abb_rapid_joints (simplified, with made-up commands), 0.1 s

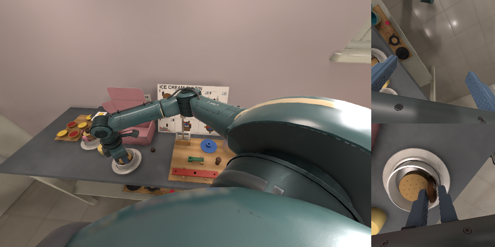R joints 72 19 -90 82 74 -82 -21, 481 -52 77, 0 -1 -100, -100 8 0, 17. L joints 117 63 -82 128 121 -106 71, 300 230 386, 0 0 -100, 0 100 0, 110. Torso joints 469. Base. Head -43 45. Camera 89 -56 580, 52 -49 -70, -69 -73 0
T_ROB_R: MoveAbsJ [72.2,18.7,-90.0,82.0,73.7,-82.5,-20.7], v10, fine, tool0;
T_ROB_R: g_MoveTo 17.4;
T_ROB_L: MoveAbsJ [117.1,62.7,-81.9,128.5,120.7,-106.1,71.3], v10, fine, tool0;
T_ROB_L: g_MoveTo 110.0;
Set_torso [469.0];
Set_base [0.0,0.0,0.0];
Set_head [-43.3,44.7];

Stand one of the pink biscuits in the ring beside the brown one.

T_ROB_R: MoveAbsJ [74.5,19.8,-88.2,84.7,75.5,-85.6,-19.9], v150, fine, tool0;
T_ROB_L: MoveAbsJ [117.1,62.7,-81.9,128.5,120.7,-106.0,71.3], v10, fine, tool0;
Set_base [0.2,0.1,0.0];
